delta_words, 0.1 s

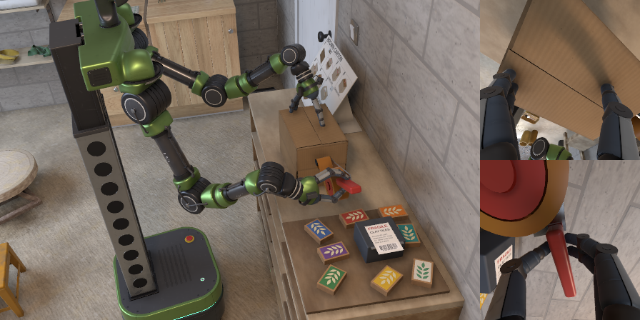R 245 983 1120, 97 -3 22, -11 -94 32, 16, tips 0 -18 145, 12 14 145, -12 17 146. L 176 985 1513, 0 100 0, 64 0 -77, 126, tips 0 75 146, 12 -74 146, -12 -74 147. Base. Camera 1193, -5 61 79, 100 8 0

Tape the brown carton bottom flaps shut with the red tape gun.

R down 63 near 1 tipaway 14 tipleft 3 close 15t500521491i500487495m500483493 L left 1 down 5 tipaway 0t500500500i500501501m500502501 B500500500
